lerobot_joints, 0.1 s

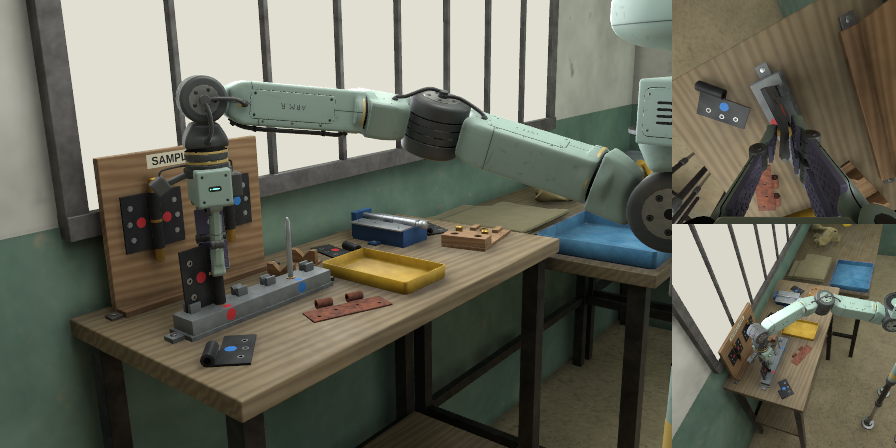R joints -25 108 -94 52 -74 98 -4, 631 518 98, 0 0 -100, 99 -14 0, 16. Torso joints 609. Base. Camera -300 841 390, 84 -49 -24, -51 -86 -4
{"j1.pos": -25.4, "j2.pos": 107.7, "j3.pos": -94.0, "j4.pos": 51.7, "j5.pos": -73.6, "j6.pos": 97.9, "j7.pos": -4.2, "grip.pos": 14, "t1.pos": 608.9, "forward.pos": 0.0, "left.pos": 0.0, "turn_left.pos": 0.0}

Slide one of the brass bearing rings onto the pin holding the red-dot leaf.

{"j1.pos": -25.4, "j2.pos": 107.6, "j3.pos": -94.0, "j4.pos": 51.6, "j5.pos": -73.7, "j6.pos": 97.8, "j7.pos": -4.2, "grip.pos": 0, "t1.pos": 608.9, "forward.pos": 0.0, "left.pos": 0.0, "turn_left.pos": 0.0}
